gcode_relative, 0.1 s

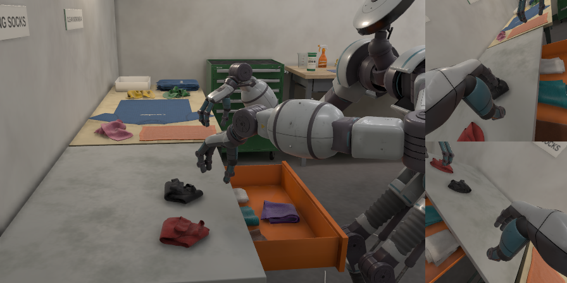R 671 -335 954, 13 6 -99, 90 42 14, 65, tips 21 15 153, 30 101 154, 6 101 155. L 732 154 922, 10 -14 -99, -61 77 -17, 66, tips 21 -15 153, 30 -102 154, 6 -101 155. Base. Camera 906 1321 1394, -13 -94 -30, -99 13 1

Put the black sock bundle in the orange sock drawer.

T1 G91 G1 X0.0 Y0.0 Z0.0 A0.0 B0.0 C0.0 S65.2
T2 G91 G1 X12.3 Y-3.1 Z-0.1 A-0.4 B-0.1 C-3.1 S66.9
